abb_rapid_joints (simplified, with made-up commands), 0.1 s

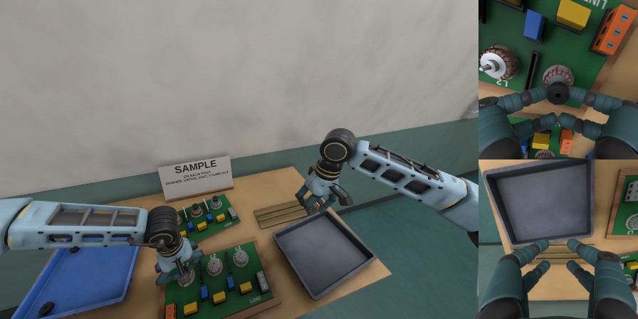R joints 72 72 -64 117 90 -101 -52, 415 -305 176, 0 0 -100, -9 100 0, 24, tips 19 -20 131, 19 20 131, -19 20 131, -19 -21 131. L joints 106 35 -125 121 -92 61 -163, 369 114 39, -1 0 -100, -42 91 0, 20, tips 19 18 109, 19 -18 109, -19 -8 104, -19 8 104. Torso joints 653. Base. Camera 140 -18 589, 80 -15 -58, -19 -98 0
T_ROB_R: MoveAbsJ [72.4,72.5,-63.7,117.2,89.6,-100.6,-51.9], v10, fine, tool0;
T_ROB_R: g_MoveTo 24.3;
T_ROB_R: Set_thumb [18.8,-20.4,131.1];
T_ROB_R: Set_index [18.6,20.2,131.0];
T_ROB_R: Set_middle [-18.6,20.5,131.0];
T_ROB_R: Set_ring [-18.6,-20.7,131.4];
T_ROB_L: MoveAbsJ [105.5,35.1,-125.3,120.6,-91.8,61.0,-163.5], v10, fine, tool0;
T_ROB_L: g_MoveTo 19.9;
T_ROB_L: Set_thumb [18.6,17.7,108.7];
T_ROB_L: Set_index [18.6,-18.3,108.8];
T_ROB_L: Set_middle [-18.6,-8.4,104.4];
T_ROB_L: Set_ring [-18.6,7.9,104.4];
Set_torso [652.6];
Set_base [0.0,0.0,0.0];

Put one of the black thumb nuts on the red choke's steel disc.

T_ROB_R: Set_thumb [18.8,-20.3,131.2];
T_ROB_R: Set_index [18.6,20.5,131.1];
T_ROB_R: Set_middle [-18.6,19.9,131.4];
T_ROB_R: Set_ring [-18.6,-20.5,131.4];
T_ROB_L: MoveAbsJ [105.6,34.8,-125.4,120.8,-92.4,60.8,-166.7], v20, fine, tool0;
T_ROB_L: g_MoveTo 24.1;
T_ROB_L: Set_thumb [18.6,20.7,108.7];
T_ROB_L: Set_index [18.6,-21.3,108.8];
T_ROB_L: Set_middle [-18.6,-11.4,104.4];
T_ROB_L: Set_ring [-18.6,10.9,104.4];
Set_base [-0.1,0.1,0.0];
